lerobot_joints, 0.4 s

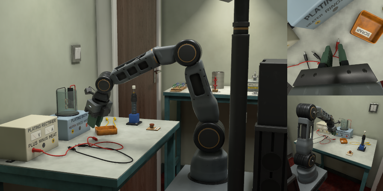R joints -8 9 107 -15 44 37, 526 35 75, 37 -13 -92, -33 -94 0, 20. Torso joints 345. Base. Camera -190 1320 416, 36 -92 -16, -93 -36 -1
{"j1.pos": -8.4, "j2.pos": 8.6, "j3.pos": 107.4, "j4.pos": -15.1, "j5.pos": 44.4, "j6.pos": 36.8, "grip.pos": 21, "t1.pos": 344.6, "forward.pos": 0.0, "left.pos": 0.0, "turn_left.pos": 0.0}

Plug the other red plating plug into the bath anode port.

{"j1.pos": -10.5, "j2.pos": 11.7, "j3.pos": 108.9, "j4.pos": -22.5, "j5.pos": 44.2, "j6.pos": 57.1, "grip.pos": 21, "t1.pos": 344.6, "forward.pos": -0.1, "left.pos": 0.0, "turn_left.pos": 0.0}
